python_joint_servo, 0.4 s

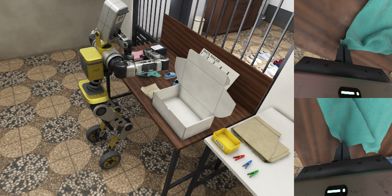R joints 89 11 -102 94 88 -78 -24, 398 20 819, 0 0 -100, 95 30 0, 2. L joints 103 57 -121 131 82 -70 90, 318 207 819, 0 0 -100, 27 -96 0, 2. Torso joints 344. Base. Camera -437 -1236 1824, 44 63 -64, 86 -51 8
right.servo_j([1.551, 0.184, -1.779, 1.637, 1.533, -1.359, -0.417])
right.gripper.move(0.002)
left.servo_j([1.794, 0.992, -2.111, 2.294, 1.426, -1.223, 1.570])
left.gripper.move(0.002)
torso.move(0.344)
base.move(0.000, 0.000, 0.000)

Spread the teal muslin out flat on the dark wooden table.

right.servo_j([1.645, 0.213, -1.743, 1.686, 1.612, -1.401, -0.347])
right.gripper.move(0.001)
left.servo_j([1.898, 0.987, -2.050, 2.277, 1.570, -1.296, 1.475])
left.gripper.move(0.000)
torso.move(0.346)
